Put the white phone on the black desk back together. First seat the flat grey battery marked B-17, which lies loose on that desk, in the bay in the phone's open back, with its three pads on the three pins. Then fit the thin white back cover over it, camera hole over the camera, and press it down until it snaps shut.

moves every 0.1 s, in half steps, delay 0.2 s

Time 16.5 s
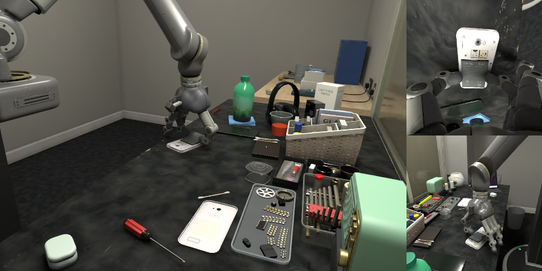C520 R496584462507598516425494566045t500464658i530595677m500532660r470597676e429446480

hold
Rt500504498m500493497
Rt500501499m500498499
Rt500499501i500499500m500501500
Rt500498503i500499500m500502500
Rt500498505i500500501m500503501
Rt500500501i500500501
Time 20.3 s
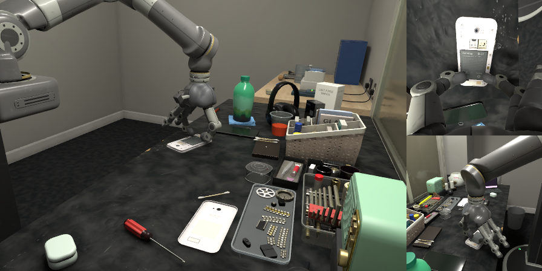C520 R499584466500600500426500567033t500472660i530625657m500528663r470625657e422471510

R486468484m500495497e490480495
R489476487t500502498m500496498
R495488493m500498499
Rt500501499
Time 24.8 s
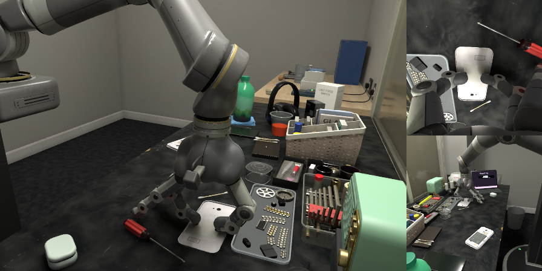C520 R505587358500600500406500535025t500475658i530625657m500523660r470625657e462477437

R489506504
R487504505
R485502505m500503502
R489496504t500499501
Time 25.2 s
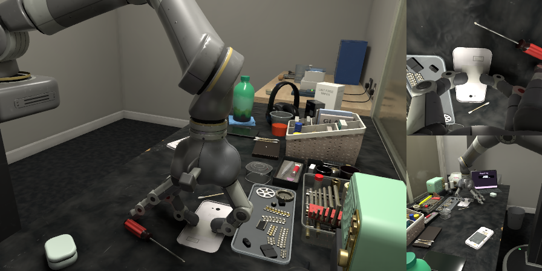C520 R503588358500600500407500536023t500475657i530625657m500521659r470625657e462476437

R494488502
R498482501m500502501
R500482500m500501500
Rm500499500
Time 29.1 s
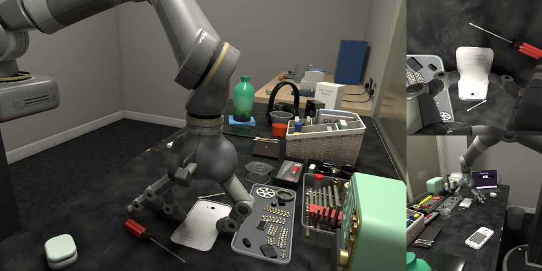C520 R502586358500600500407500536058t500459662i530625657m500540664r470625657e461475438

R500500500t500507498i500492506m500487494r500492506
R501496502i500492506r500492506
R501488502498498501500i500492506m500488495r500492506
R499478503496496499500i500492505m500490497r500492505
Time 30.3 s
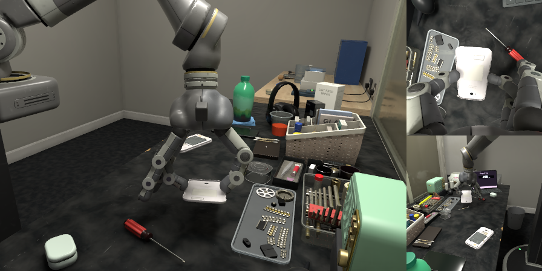C520 R503569366508594467400507496057t500457665i530599675m500537662r470601675e450462465

R498474541460470495500
R496478544459470491500i500498501
R492482543460470489500i500497501
R488488544461472486500
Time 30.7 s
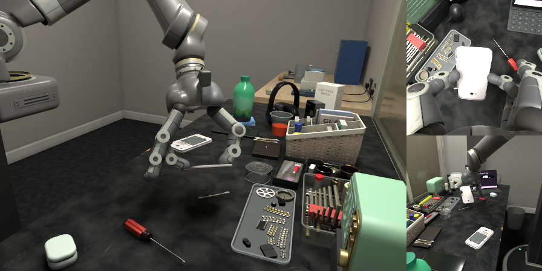C520 R503563373520582446404506474057t500458665i530598675m500538663r470603674e442461481

R486492539463476485500
R485496535468478486500
R482498534469478485500e479486507
R479502537466476482500e489524536
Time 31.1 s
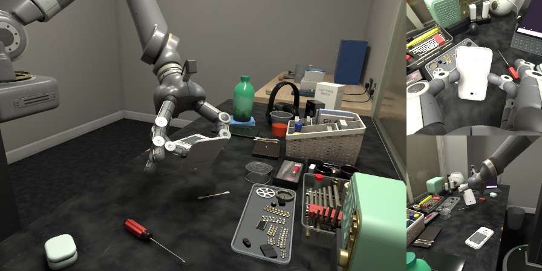C520 R500560383542559431413504451057t500458665i530595676m500538663r470603674e428453490

R480506545462476477500e500556555
R477510544461480473500e511588566
R475516538462486471500e515614573
R475520532462490469500e518638570
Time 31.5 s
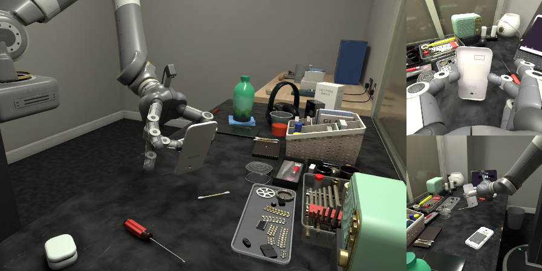C520 R496560391559536428422502437057t500458665i530595676m500538663r470603674e427458497

R478522527462494469500e512650564
R480526522465498472500e497654558
R484528516473500478500e483638548
R493524505485502486500e485594529
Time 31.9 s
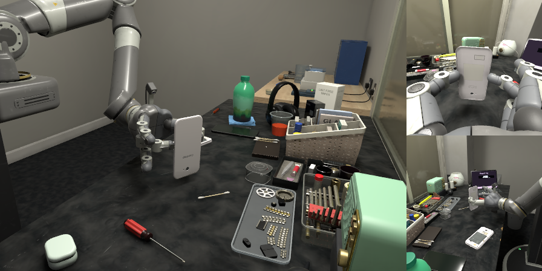C520 R491564399568497427427500432057t500458665i530595676m500538663r470603674e429493514

R501520497e491554512
R504514494
R501508497500500500500
R502504499
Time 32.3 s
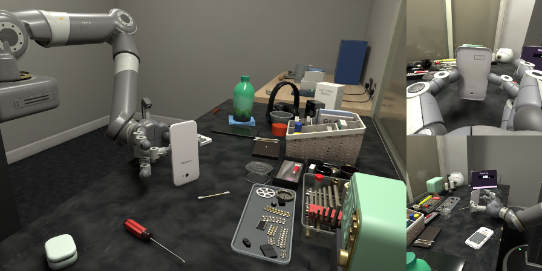C520 R490568399567488427426499432057t500458665i530595676m500538663r470603674e426506518

hold
R500502500
hold
Rt500505498m500493498r500503498
Rt500501500m500498500r500501499
R499500503503500501500t500499502m500501502r500501500
R498498505506502506500t500498503m500502504
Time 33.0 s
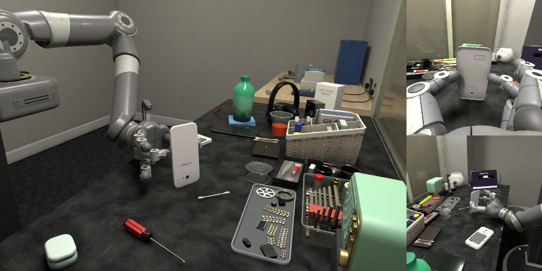C520 R490568399567488427426499432057t500458665i530595676m500538663r470603674e426508518

R498496507513504512500
R500494506521506518500t500500501i500513493m500502503r500511493
R501492504526508520500t500501499i500520489m500500502r500513492
R499488504527506522500t500502498i500522486
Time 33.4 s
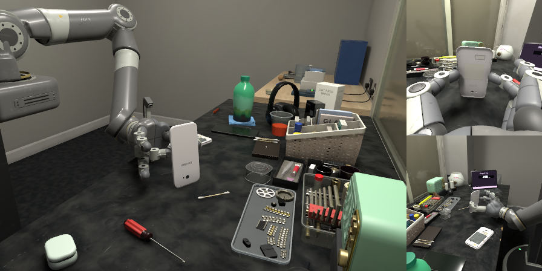C520 R490568400566498425425499434061t500456668i530595676m500540667r470603673e427493516

R499486504529504524500i500517488r500507495
R499484503529502524500i500511491r500505496e491356414
R498486501529500524500i500507494r500505496e484366406
R498486501529498524500i500504497r500506495
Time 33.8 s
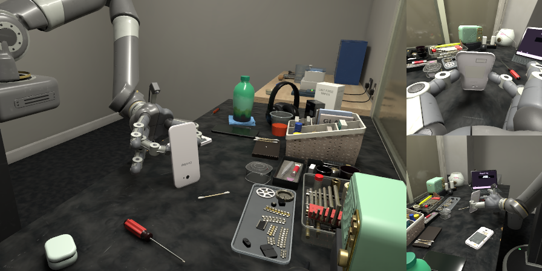C520 R490567401562521424422500437059t500458667i530617663m500540668r470614666e427471506

R499484503529500524500r500508493
R498484501530500525500i500501499
R499484503530500525500
R498486501528500524500
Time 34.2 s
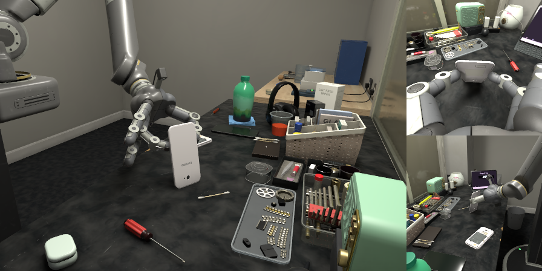C520 R489564402555548432422500437059t500458666i530625657m500540668r470621661e421444486

R497488503525500523500i500504496e464474487
R497492503521500518500i500505496e475500526
R503496508517498511500e490532567
R501496504514498510500e498552592
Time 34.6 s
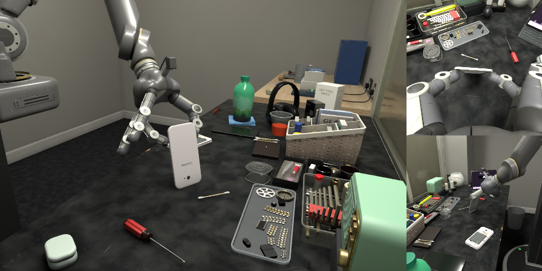C520 R488562402544570444422499437059t500458666i530621661m500540668r470625657e412432475

R499494503513500512500i500501499e503546569
R496494501513502512500
R496498499515502512500
R499498503509500507500
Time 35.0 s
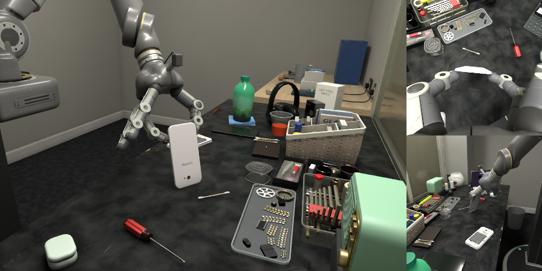C520 R488560404537581454423500437059t500458666i530625657m500540668r470625657e411441491

R498500501503500503500
hold
R500500500
Rt500502498m500497495
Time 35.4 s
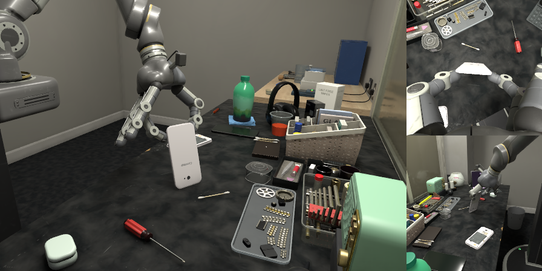C520 R488560404533585459422500437059t500458666i530625657m500540668r470625657e412442491

R498502501t500505493m500496495
R497504503t500511497i500497502m500484496r500497502
R496506506t500500499i500499500m500498497r500499500
R494510508t500501497m500500499r500501499
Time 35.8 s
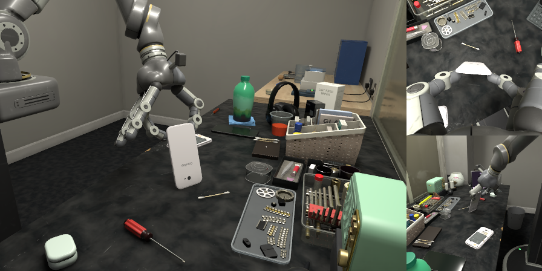C520 R487560404533585459422500437052t500461662i530625657m500536664r470625657e412442491

R486514515t500506500i500498502m500490495r500498502
R479518524t500497501i500502499m500503498r500501499
R473526533t500499500i500501500m500502500
R470534536501500502500t500505495i500496503m500494496r500497503
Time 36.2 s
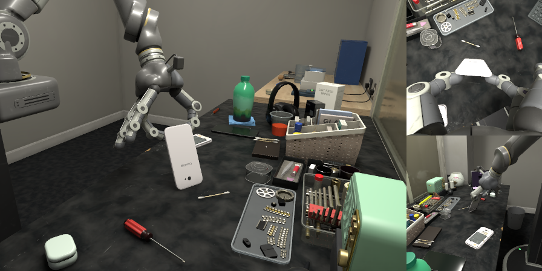C520 R486563406533585459422500437044t500465660i530623657m500532662r470624657e411442492

R470540536503500503500t500511493i500493506m500485493r500494505
R471544533t500507496i500493506m500489495r500492506
R476548528503498503500t500501500i500492506m500501500r500492506
R481550524505500502500t500495502i500492506m500509504r500492506
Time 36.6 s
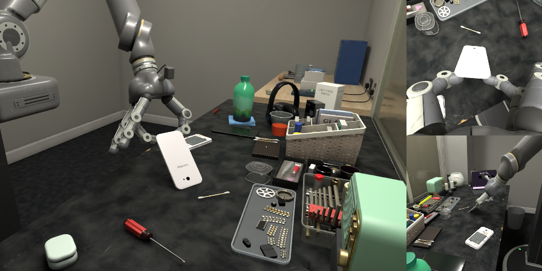C520 R479570414533585460422500437032t500469657i530620661m500524658r470621660e408442493

R486542515505500502500t500497502i500503497m500509504r500505496e538466415
R491528510t500492502i500511491m500511504r500511492e532474421
R494518508m500508502e522484441
R497508503m500506501e510492473
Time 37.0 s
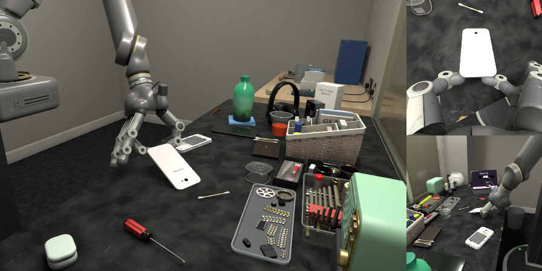C520 R475581419531587462423500437036t500469658i530615664m500528659r470615664e416435476

Re502498493
Re499498498
Re500500500
Re500500500
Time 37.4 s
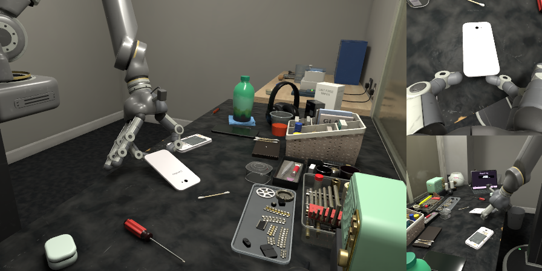C520 R474582420531587462423500437048t500463659i530624657m500534661r470624657e417434473

hold
hold
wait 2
R501500502
hold
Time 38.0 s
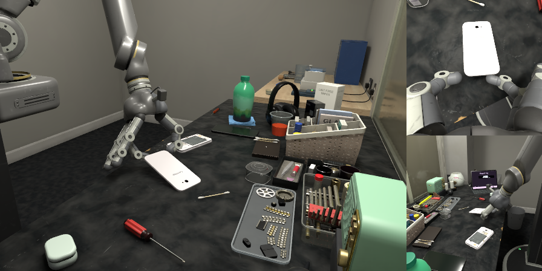C520 R474582420531587462423500437049t500463659i530625657m500535661r470624657e417434472

hold
hold
Rt500499501m500502503
Rt500496508m500510515
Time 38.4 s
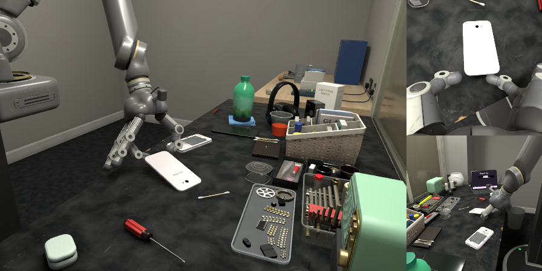C520 R474582420531587462423500437049t500463659i530625657m500535661r470624657e417434473

Rt500487517m500514517
hold
hold
hold
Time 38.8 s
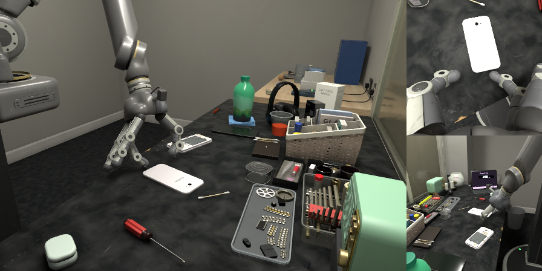C520 R474582420531587462423500437073t500453673i530625657m500549677r470624657e417434473

hold
Rt500500499
hold
hold
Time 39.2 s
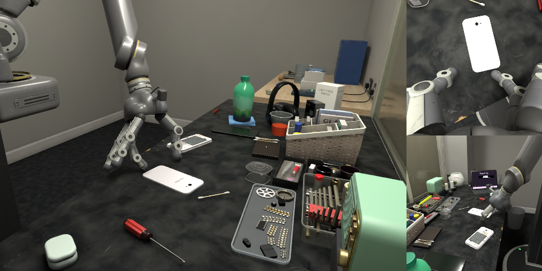C520 R474582420531587462423500437077t500449676i530625657m500549678r470624657e417434473

R500498500
R500496500
hold
R500498500
R499498498
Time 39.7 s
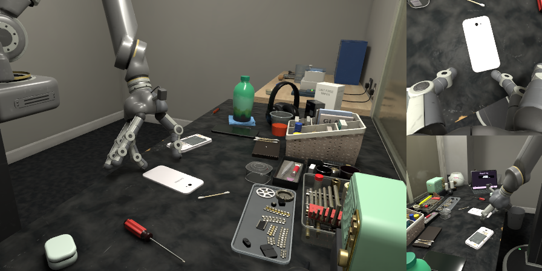C520 R474582420531587462423500437078t500448676i530625657m500549678r470624657e416434474

R500496500
R500494500
R497494499501500502500e486522556
R497490499501500504500e476542595
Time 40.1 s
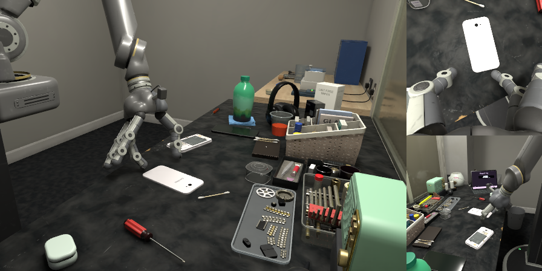C520 R474581420531587462423500437078t500448676i530625657m500549678r470624657e415434475

R506482500508500506500e481544585
R509484495515500512500
R511490488521500518500
R510494486524500521500
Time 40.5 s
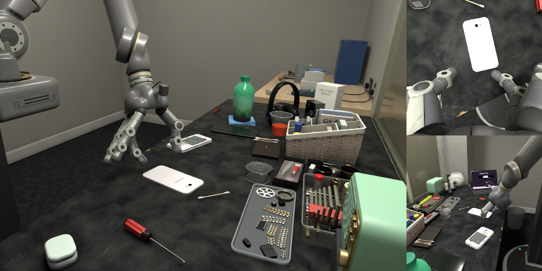C520 R475578420526591468423500437078t500448676i530625657m500549678r470624657e412442491

R510494486527500522500
R511494483527500522500
R513494483526500520500
R515494482524500519500
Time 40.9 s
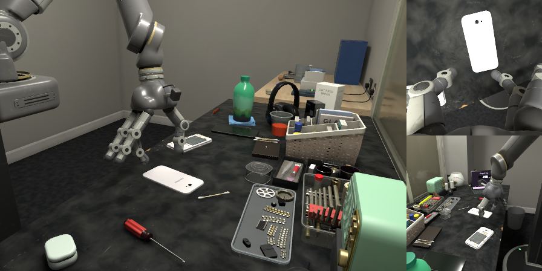C520 R477577418513598484423500437078t500448676i530625657m500549678r470624657e419443486

R522496473518500515500
R531498462511500507500
R529500462
R524498471
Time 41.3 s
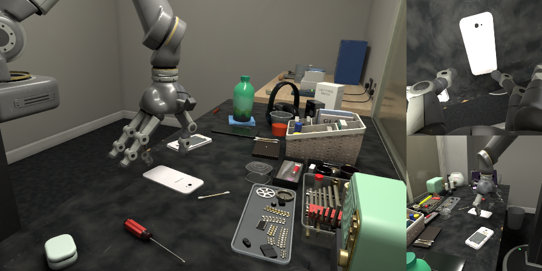C520 R481576413500600499423499437078t500448676i530625657m500549678r470624657e431445475

R516500484500500500500
hold
hold
hold
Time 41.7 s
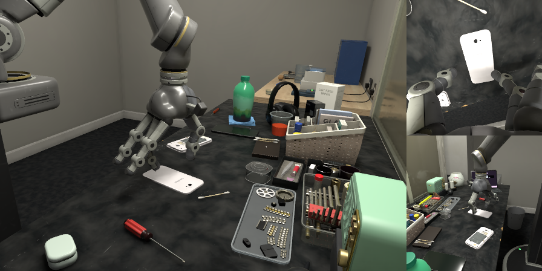C520 R485576407500600500423500437078t500448676i530625657m500549678r470624657e437448470

R500504494500492500500t500505497m500495497
R500508487500484500500t500509499i500498502m500486498r500498502
R498514484500478500500t500503499i500500499m500497499r500500499
R498518482500472500500t500510499i500498502m500487498r500498501
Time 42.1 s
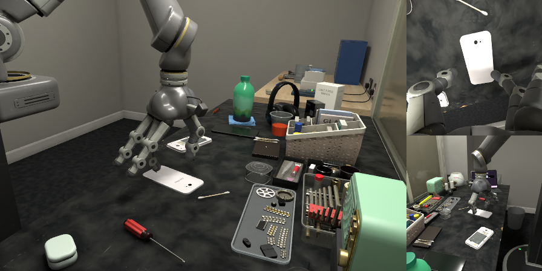C520 R485577406500600500427500432069t500452675i530625657m500544676r470624657e438448468

R498520482499474498500t500519496i500495505m500475493r500496504
R498520484499480498500t500503499i500500501m500496499r500503498
R499518492500488500500t500494499i500502498m500512501
R499514498r500505496
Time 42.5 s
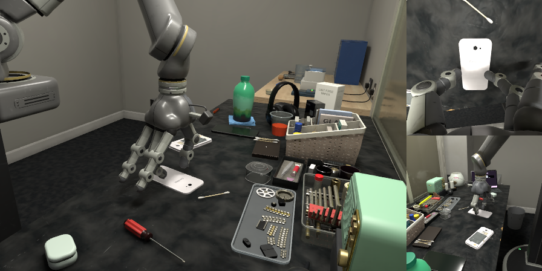C520 R485581402500600500439500421040t500463673i530622660m500527673r470619662e440448464

R498512501
R497512499t500496500i500503497m500509501
Rm500510502
R498510501m500512502
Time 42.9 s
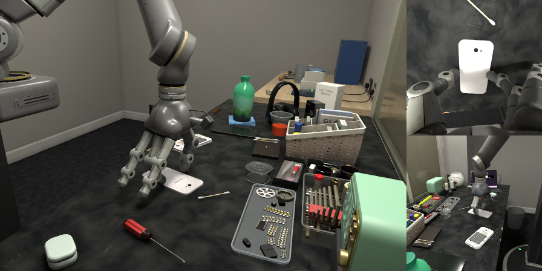C520 R485583402500600500442500418059t500455673i530622659m500537673r470624657e441449462

Rm500514503
Rm500515503
Rt500502496i500503497m500505495
R497514497t500504493m500501493
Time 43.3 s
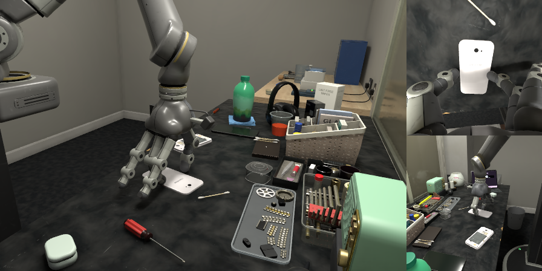C520 R485583402500600499442499418061t500454673i530622659m500539673r470625657e441450463

R497516499t500505492m500498493
R497514499t500506492i500503497m500495492
Rm500494493
R498506501t500502496m500494495
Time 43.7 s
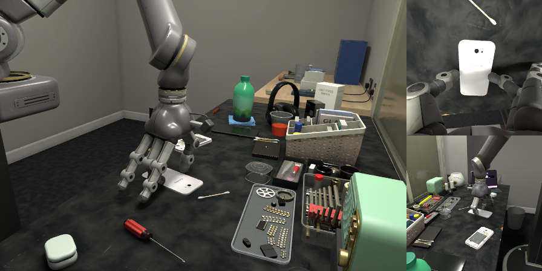C520 R485585402500600500442500418057t500459665i530621660m500538665r470625657e442450462

Rt500501497m500495498
Rt500501497m500495500
Rt500502497m500495500
Rt500503498m500495500
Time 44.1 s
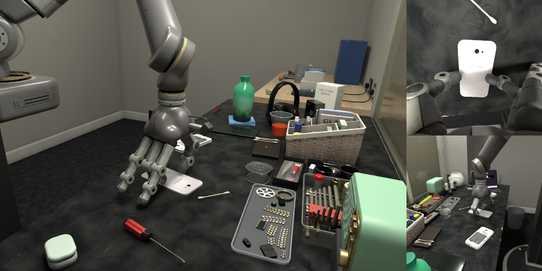C520 R485586402500600500442500418046t500462659i530621660m500532660r470625657e443451462

Rt500504500m500495500
Rt500504500m500495500
Rt500499501i500505496m500508501
R500496500t500494507m500517513
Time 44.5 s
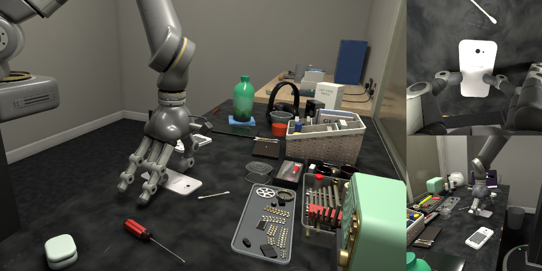C520 R485586402500600500442500418038t500465658i530621660m500527660r470625657e443451462

R500494500t500489513
R500490500i500501499
R497490499t500494507m500512507
R499486498m500512505
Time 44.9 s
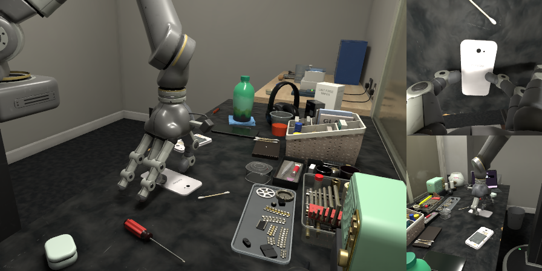C520 R485584402500600500442500419052t500459666i530625657m500534669r470625657e442450462

R500478500t500497501m500509503
R500476500t500500499m500502500
R498482501t500501499m500497499
R500492500m500496498
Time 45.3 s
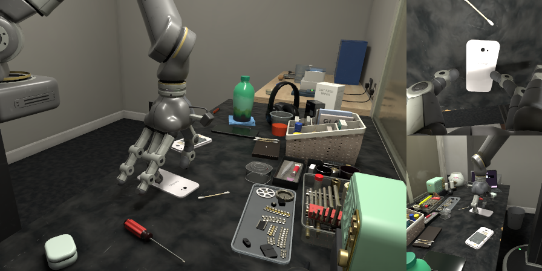C520 R485580402500600500442500418071t500453672i530625657m500547675r470625657e439447463

R500498500
hold
hold
R495504493t500499502m500502502
R491508486
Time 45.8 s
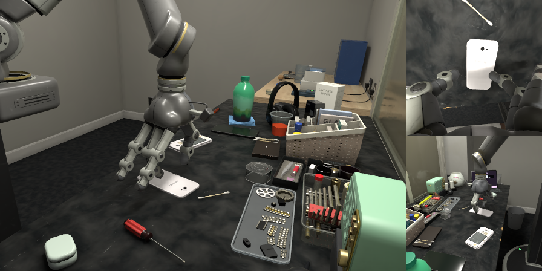C520 R485579402500600500442500419065t500455671i530625657m500543673r470625657e439447463

R488512483m500501502
R488516485
R495516491
R499516496
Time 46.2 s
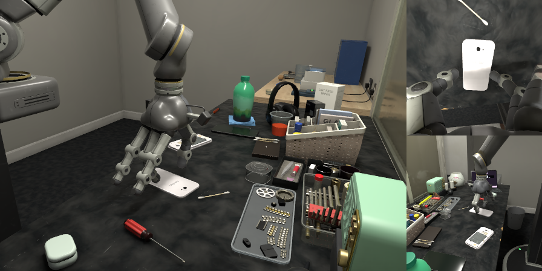C520 R482581399500600500442500418068t500453673i530625657m500545675r470625657e440448460

R500512500
R500508500
hold
hold
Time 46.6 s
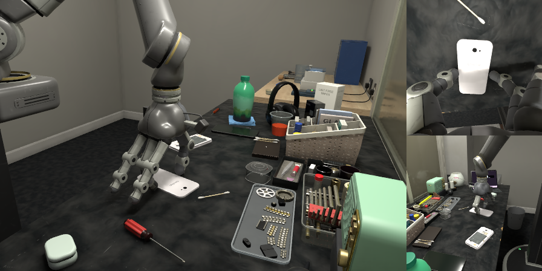C520 R482584398500600500442500418068t500453673i530625657m500544675r470625657e442449460

R500510500t500505493m500495493
R500514500t500506492
R500516500t500506492m500495492
Rt500505494m500496493
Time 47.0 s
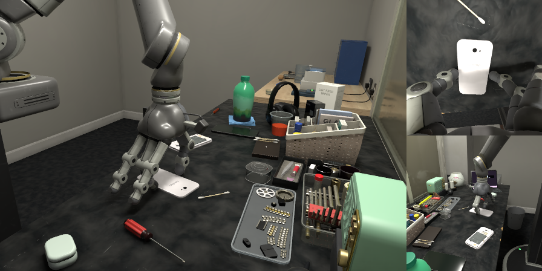C520 R482584398500600500442501418064t500454670i530625657m500541671r470625657e442449459

Rm500501500
R500504500t500502497
Rt500501498
Rt500500504i500498501m500494497r500499501
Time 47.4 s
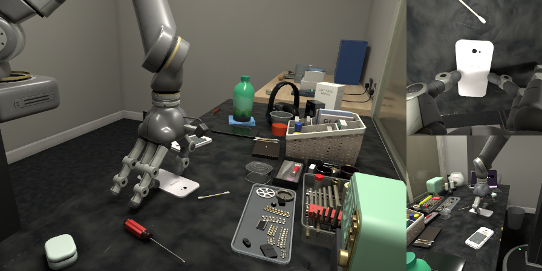C520 R482586398500600500442500419055t500461662i530625657m500539666r470625657e443450459

Rt500501505i500495504m500490496r500495504
Ri500493506r500493506
Rt500504501i500493506m500490496r500493506
R500502500i500492506m500490496r500492506
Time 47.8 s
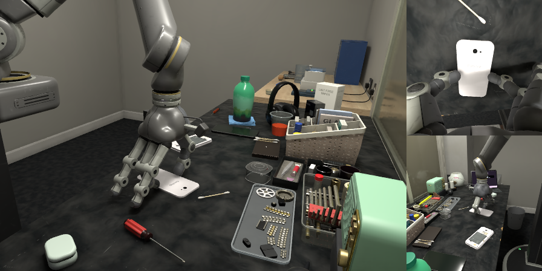C520 R482586398500600500442500418057t500459665i530622659m500539665r470622659e443450459

R501498502t500506499i500492506m500489496r500492506
R501490502i500492505m500489496r500492506
R500484500t500507498i500492505r500492505
R500474500i500492505r500492505
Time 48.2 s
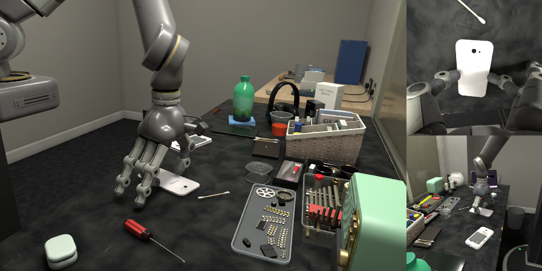C520 R482585398500600500442500419056t500458666i530612667m500537664r470612667e442449459

R500468500i500492505r500494504
R500470500i500492505r500493504
R500476500i500492504
R500486500r500497501
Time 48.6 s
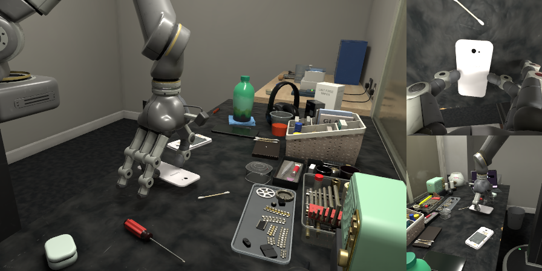C520 R482578398500600500442500419056t500458666i530602673m500537664r470604672e439446460

Rr500498501
Ri500497501r500497501
hold
hold
R499498504500506500500r500497501
